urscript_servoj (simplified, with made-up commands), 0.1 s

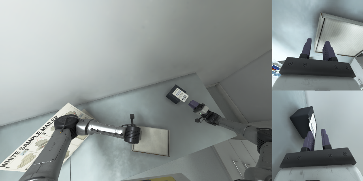R joints 23 63 -87 66 -135 -66 106, 397 -461 101, 76 64 -5, 4 4 100, 24. L joints 44 20 -100 123 40 -94 93, 223 10 145, 0 0 -100, -22 -98 0, 36. Torso joints 505. Base. Head -6 66. Camera 219 -7 851, 40 -4 -91, -11 -99 0
right: servoj([0.4064, 1.1010, -1.5098, 1.1432, -2.3568, -1.1448, 1.8527])
right: rq_move(191)
left: servoj([0.7721, 0.3423, -1.7419, 2.1439, 0.7037, -1.6367, 1.6183])
left: rq_move(156)
set_torso([0.505])
set_base([0.000, 0.000, 0.0000])
set_head([-0.1062, 1.1530])

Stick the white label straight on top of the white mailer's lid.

right: servoj([0.4482, 0.9666, -1.5234, 0.9097, -2.4096, -1.2466, 1.9534])
left: servoj([0.7716, 0.3439, -1.7425, 2.1455, 0.7040, -1.6365, 1.6186])
set_head([-0.1037, 1.1515])
